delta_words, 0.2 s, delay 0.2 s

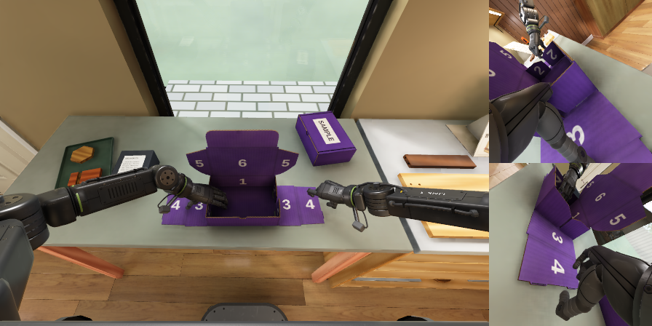R 253 637 337, -2 97 25, -86 -14 49, 29, tips 13 11 91, 13 67 91, 6 36 62, -8 33 55, -18 33 50. L -128 655 319, 2 100 2, -100 2 -2, 81, tips 13 24 95, 18 -102 96, 3 -103 97, -10 -103 94, -24 -100 76. Base. Head 0 52. Camera 1520, 0 79 62, 100 0 0

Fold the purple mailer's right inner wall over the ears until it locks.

R left 2 down 6 away 3 tipaway 0t500500500i500500500m500500500r500500500l500500500 L left 2 down 12 near 2 tipnear 1 tipleft 1t499500500i500500500m499503502r500500500l500500500 B500500500
